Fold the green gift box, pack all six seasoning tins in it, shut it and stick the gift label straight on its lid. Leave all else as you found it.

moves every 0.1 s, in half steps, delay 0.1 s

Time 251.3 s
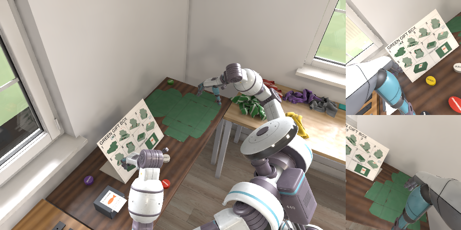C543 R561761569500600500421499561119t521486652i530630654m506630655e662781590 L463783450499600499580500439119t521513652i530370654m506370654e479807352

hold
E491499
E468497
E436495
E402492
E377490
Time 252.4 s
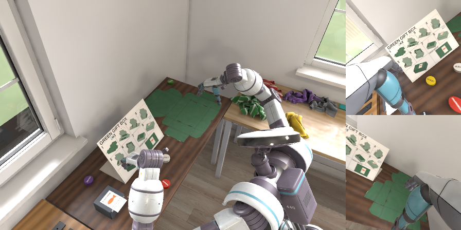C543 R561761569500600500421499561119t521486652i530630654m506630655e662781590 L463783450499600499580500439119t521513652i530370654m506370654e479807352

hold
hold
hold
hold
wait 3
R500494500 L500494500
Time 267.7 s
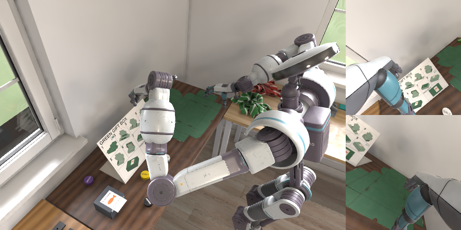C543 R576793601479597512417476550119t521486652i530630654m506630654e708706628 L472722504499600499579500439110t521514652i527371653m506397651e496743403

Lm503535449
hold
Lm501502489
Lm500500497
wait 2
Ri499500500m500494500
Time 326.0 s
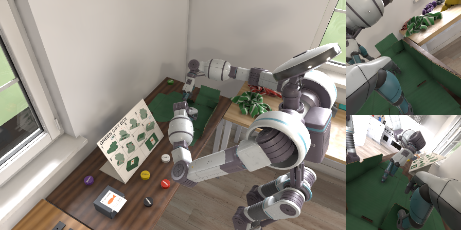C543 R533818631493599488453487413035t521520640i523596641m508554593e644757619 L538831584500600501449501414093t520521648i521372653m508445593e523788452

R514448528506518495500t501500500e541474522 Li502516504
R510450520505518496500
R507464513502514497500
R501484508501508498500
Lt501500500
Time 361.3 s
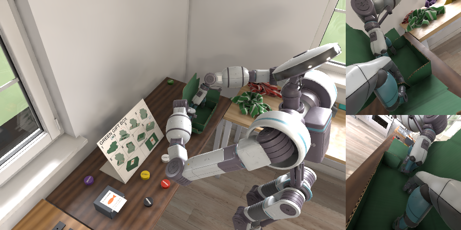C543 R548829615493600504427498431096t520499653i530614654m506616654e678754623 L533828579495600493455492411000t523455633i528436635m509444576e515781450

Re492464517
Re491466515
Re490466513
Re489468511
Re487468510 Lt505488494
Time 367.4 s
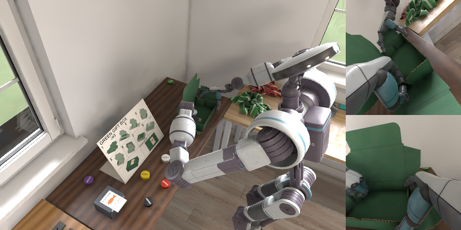C543 R568820625454576454420487559119t522478646i532636650m504639649e713728624 L532828580478597502456492411000t526456633i528436635m509444578e516782447

R498524496t499502500i497498501
R497520500t499503500i496496501m502497501
R496516502t499504501i495494502m502495502
R495512504t499503501
R496512505
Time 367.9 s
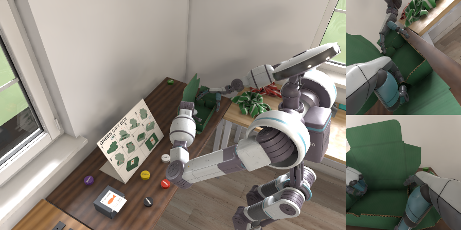C543 R568823625453576456421485559119t522478646i535636650m504640649e714731623 L532828580478597502456492411000t526456633i528436635m509444578e516782447

hold
R498512503t500501501
Ri495498501
hold
Rt500502500i495497501m502497502
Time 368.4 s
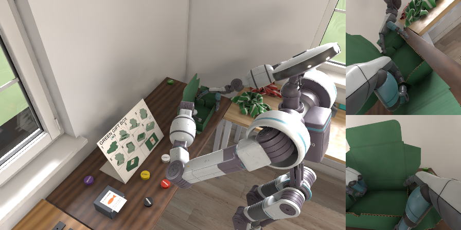C543 R567822626452576456421484559119t521481648i535634651m504637650e714732623 L532828580478597502456492411000t526456633i528436635m509444578e516782447

hold
R499514502 Lt501495499
hold
Rt500500501 L499502502
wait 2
Rt500501500m502496501
Rt500502500i494497501 Lt501496499
Lt500498499i500502499
R500516500 Lt500501500i500499500
hold
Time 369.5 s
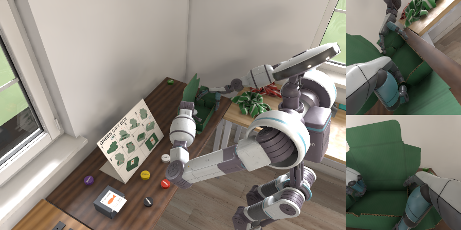C543 R567822626452576456421484559119t521483648i535633651m504637651e714732623 L532828580478597502456491411000t525456633i528436635m509444578e516782447

Lt500501500i500499500
Lt500501500i500499500
Lt501503500i500497500
L503492500t500507500i499492500m500500503
L510476497t499509500i498488500m500501507
R500516500 L512462494501500498500t499510500i498487500m500500508
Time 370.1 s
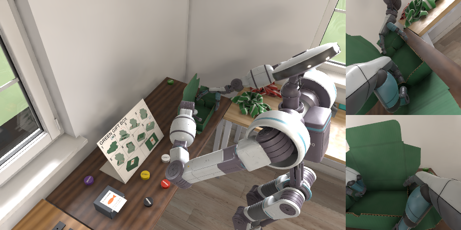C543 R567822626452576456421484559119t521483648i535633651m504637651e714732623 L533827580478597502456491411005t525462633i528429635m509445580e516782447

L513454490t499508501i498489500m500500508
L509440485502500494500t500503500m500500507
L506424479505502491500m500501506
L494422462508502486500t500498499
L479430446511502483500t500498500
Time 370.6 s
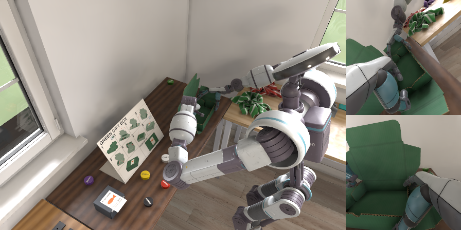C543 R567822626452576456421484559119t521483648i535633651m504637651e714732623 L536810575482598505455497411018t525470633i525416635m509446592e513778444

L460450431512502481500
L444470422513502480500
L436486415513500477500
L435490414513500477500
L434490416513502480500
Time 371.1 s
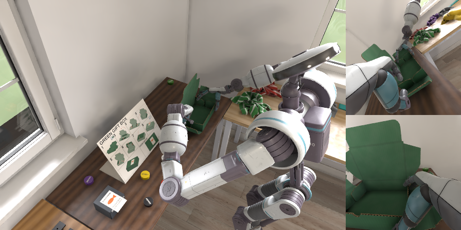C543 R567822626452576456421484559119t521483648i535633651m504637651e714732623 L525799555499598518455515412017t524468633i525416635m509446593e509774418

L436492420513502480500
L446494433511502483500
L458496450508500486500
L474500472
L487502490
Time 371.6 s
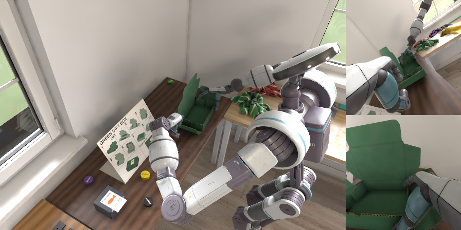C543 R567822626452576456421484559119t521483648i535633651m504637651e714732623 L512796537513595528457531415017t524468633i525416635m509446593e513769393

L497502500498500499500
hold
hold
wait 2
L499500502
hold
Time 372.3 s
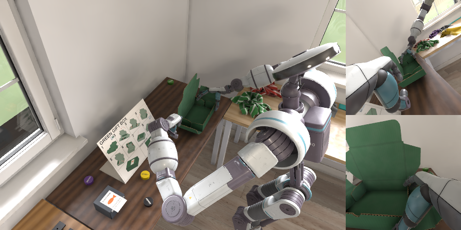C543 R567823626452576456421484559119t521483648i535633651m504637651e714732623 L512796537514595528457531415017t524468633i525416635m509446593e513769393

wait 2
Li500499502
Lt500504506i499492510m499499509
Lt500519517i500476518m498487536
Lt500535519i502463516m497454556
Lt499534512i504467507m498429548
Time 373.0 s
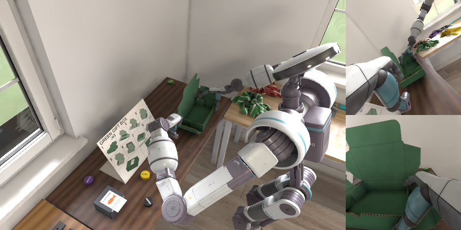C543 R567823626452576456421484559119t521483648i535633651m504637651e714732623 L512796537514595528457531415040t525480646i524398651m507441618e512769393

Lt498527501i505483500m499438523
Lt497513498i503493498m500471503
Lt498507498i502497499m500489499
hold
Lt500501500
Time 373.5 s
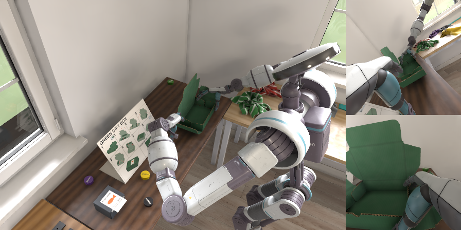C543 R567823626452576456421484559119t521483648i535633651m504637651e714732623 L512796537514595528457531415119t522513652i530371653m505372654e512769393

hold
hold
hold
L496514492t500498500i500507501m500503500
L494526485t500495501i500510501m500506500
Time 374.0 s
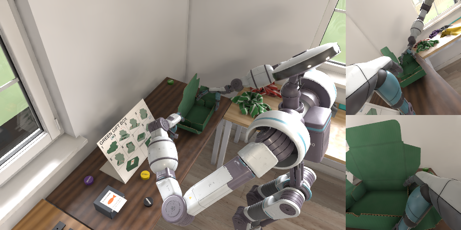C543 R567823626452576456421484559119t521483648i535633651m504637651e714732623 L512796537514595528457531415119t522514652i530371653m505370654e512769393

L494540488t500492501i500512501m500509500
L498548496t500490501i500510500m500511500e509508492
L504554505t500489500i500510500m500511500
L505552514t500489500i500510500m500511500
L507554518t500490500i500510500m500511500
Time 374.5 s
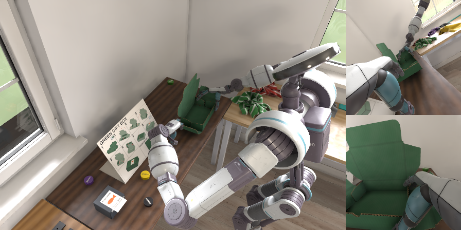C543 R567823626452576456421484559119t521483648i535633651m504637651e714732623 L512808535514595528457531415093t522500653i530389654m506385654e515771391

L507552518t499490500i500511500m500511500
L510548520t500489500i500511500m500511500
L510540523500500500500t500489500i500511500m500511500
L513524533501500498500t500489500i500511500m500511500
L518506539t500490500i500510500m500511500
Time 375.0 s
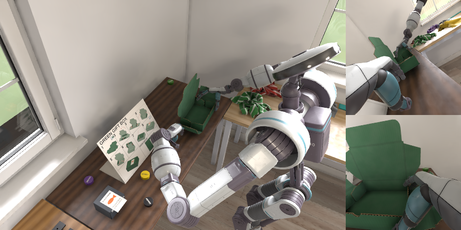C543 R567823626452576456421484559119t521483648i535633651m504637651e714732623 L515820541515595528457532415056t522482653i530408655m506404654e519779397

L518496542503500500500t500490500i500505500m500510500
L517496541504500498500t500491500i500504500m500504500
L518496539505498496500t500497500i500502500m500504500
L519494537509498495500t500497500
L519490537512500494500t500499500i500501500m500501500
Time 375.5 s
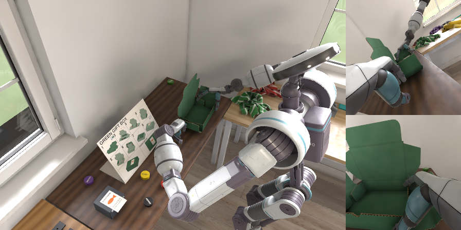C543 R567823626452576456421484559119t521483648i535633651m504637651e714732623 L520818552517593533459537417037t521472653i530415655m506415654e520783405

L518490539516500492500t500495499i500504499m500501500
L516490538519500492500t501491499i500506499m500503500
L519496537516500492500t500499500i500499500m500500501e519524517
L518496539515500494500e516522522
L518494539513500493500m500497501
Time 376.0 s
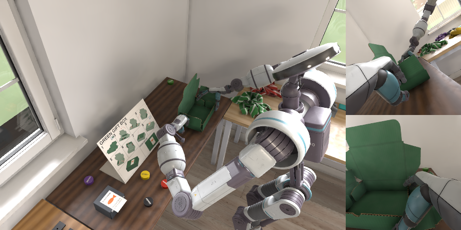C543 R567823626452576456421484559119t521483648i535633651m504637651e713732623 L526815562523586546461552424031t522467653i530417654m506417655e525790411

L518496539509500495500m500497500
L518494542508500496500
L518492542
L519492540
L519496540i500497501
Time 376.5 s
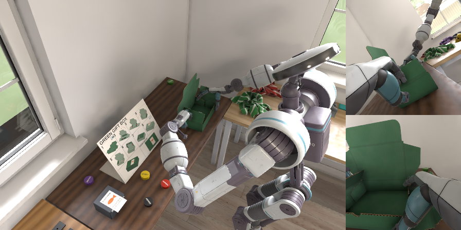C543 R567823626452576456421484559119t521483648i535633651m504637651e713732623 L531812572526582551463558427032t521469653i530418654m506416654e527794419

Ri495497501 L518504539i500496501m500497501
L510504526i500496501
hold
L499506502i500501500
Li500501500
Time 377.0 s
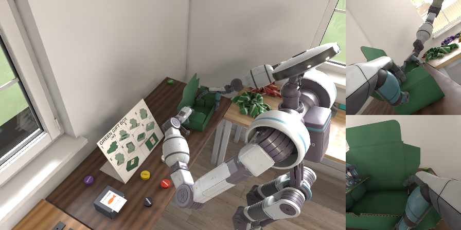C543 R567823626452576456421484559119t521483648i535633651m504637651e713732623 L534812578526582551463558427035t521469653i530413655m506415654e528795423

L500506503497500500500
L504510511485500506500
L507512518472502514500
L505512516467502517500m501499502
L505512514467500517500
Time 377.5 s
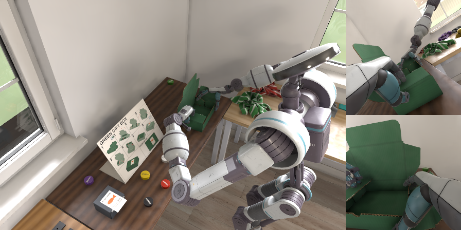C543 R567823626452576456421484559119t521483648i535633651m504637651e713732623 L534814579519591538459542419035t521469653i530414655m506414654e521789429

L503512512467500517500e462458549
L503512512465500516500
L501514511465500516500
L504518511465500516500m499501500
L503520510467500517500m499501499
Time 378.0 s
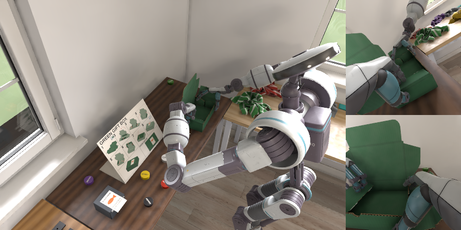C543 R567823626452576456421484559119t521483648i535633651m504637651e713732623 L535817581506599511456512411035t521469653i530414655m507413656e514781440

L503524510467500517500
L501528508467500517500m500501499
L499526507471502515500t500499500i500503500
L499518504483502509500t500496500i500506500
L499510502493500502500t500499500i500501500
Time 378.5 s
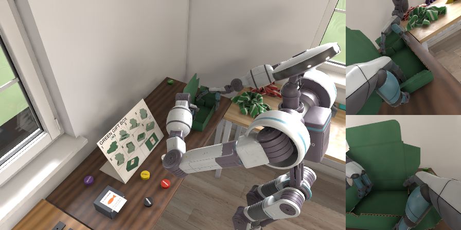C543 R567823626452576456421484559119t521483648i535633651m504637651e713732623 L535823581491598482456480413033t521469653i530417655m506414654e512774459

L498506499t500494499i500502499m500502499
L497504498t501492499i500503499m500504500
L497506498499500502500t500494499m500503500
L498508499496500502500i500504499m500502500
L497508500496500502500t500495499i500505499m500502499
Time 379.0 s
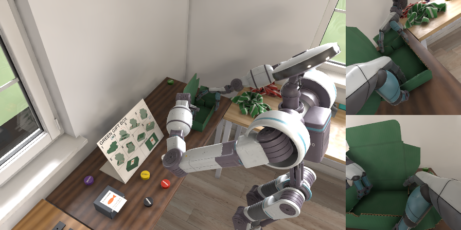C543 R567823626452576456421484559119t521483648i535633651m504637651e713732623 L535824580491598480456478413025t521464653i530419654m506418654e512774459

L498510499496500502500t501495499i500505499m500502499
L497512498496500502500t501494499i500505499m500502500
L495514496496500502500t501493499i500506499m500502500
L496516495496500502500t500492498m500502500
L496518495t500492498i500507499m500503500
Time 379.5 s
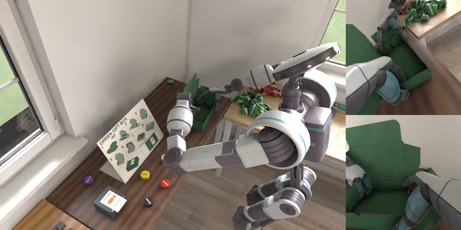C543 R567823626452576456421484559119t521483648i535633651m504637651e713732623 L534825580489597478457475413020t522461652i530422654m506420654e512773460

L496522495t501491497m500503499
L496524495i500507498
L496524495t501490497
L495522496m500501500
L495520496t501489497i500505499m500502500
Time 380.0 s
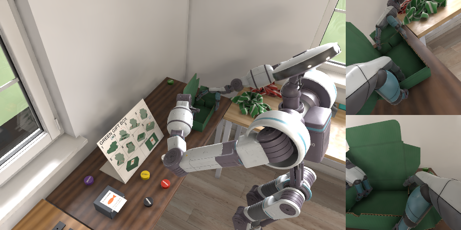C543 R567823626452576456421484559119t521483648i535634651m504637651e713732623 L534828579489597477457475413014t522459651i530426652m506423653e513774459

Lt501488497
L497516498t501487497i499506499m500502500
Lt501486496m500502499
Lt501485496i500508498m500503499
Lt502484495i500508498m500503499
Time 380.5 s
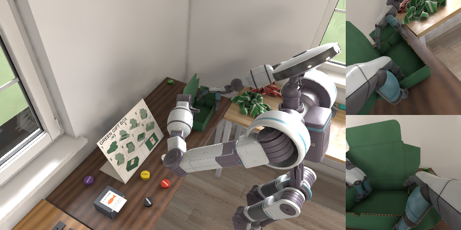C543 R567823626452576456421484559119t521483648i535634651m504637651e713732623 L534828579489597477457475413011t521457651i529427652m506425653e513774459

hold
Lt502482494i500509498m500503499
L496516499
L496520499t502480494i500510497m500504499
L497522500t502479493i499511497m500504499
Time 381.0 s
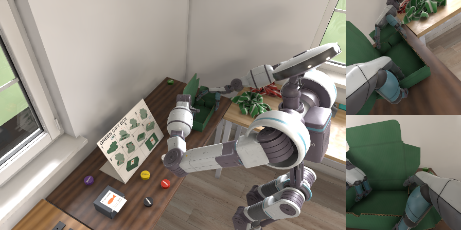C543 R567823626452576456421484559119t521483648i535634651m504637651e713732623 L534828579489597477457475413008t522456651i530429653m506427652e513774459

L497522500t502478493i499512496
Lt503477492i499512496m500504499
L496522499t503476491
Lt503475491i500512496
hold
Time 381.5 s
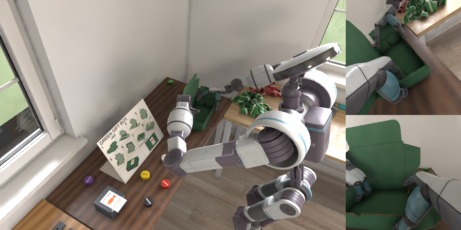C543 R567823626452576456421484559119t521483648i535634651m504637650e713732623 L534829579489597477457475413005t521456652i529432652m506430652e513775459

Lt503474490i500512495m501503499
L497520500t503473489i500513494m501503498
Ri496496501
R500510500495498496500t500499500i496498501m502497501
R499502502498498499500t500497499i496501499m502499500
R499498502500500500500t500495499i497504498m502501499
R499496502t500495498i497505497m503502498
R500482503i496505497m503502499
